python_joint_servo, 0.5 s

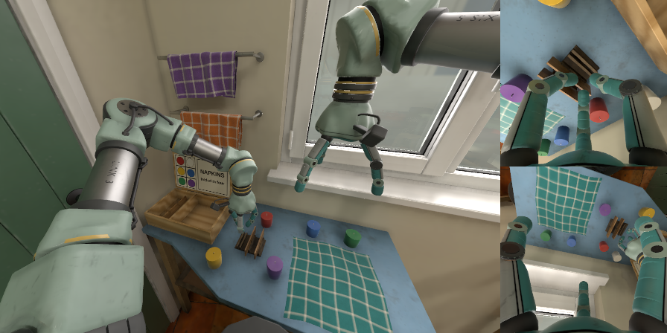R joints 128 -3 -94 64 -97 126 116, 446 81 368, 0 0 -100, 0 100 0, 142, tips 0 -82 147, 71 41 147, -71 41 147. L joints -50 132 34 114 -92 70 117, 440 314 87, -1 0 -100, 4 100 0, 21, tips 0 18 147, 16 -9 147, -16 -9 147. Torso joints 267. Base. Head 34 28. Camera 101 53 551, 73 49 -47, 56 -83 0
right.servo_j([2.239, -0.056, -1.636, 1.124, -1.695, 2.196, 2.021])
right.gripper.move(0.142)
right.move_thumb(0.000, -0.082, 0.147)
right.move_index(0.071, 0.041, 0.147)
right.move_middle(-0.071, 0.041, 0.147)
left.servo_j([-0.868, 2.312, 0.591, 1.983, -1.603, 1.217, 2.036])
left.gripper.move(0.021)
left.move_thumb(0.000, 0.018, 0.147)
left.move_index(0.016, -0.009, 0.147)
left.move_middle(-0.016, -0.009, 0.147)
torso.move(0.267)
base.move(0.000, 0.000, 0.000)
head.move(0.593, 0.486)

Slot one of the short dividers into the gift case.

right.servo_j([2.239, -0.057, -1.635, 1.125, -1.695, 2.195, 2.023])
left.servo_j([-0.927, 2.388, 0.648, 1.995, -1.607, 1.176, 2.432])
left.move_thumb(0.000, 0.019, 0.147)
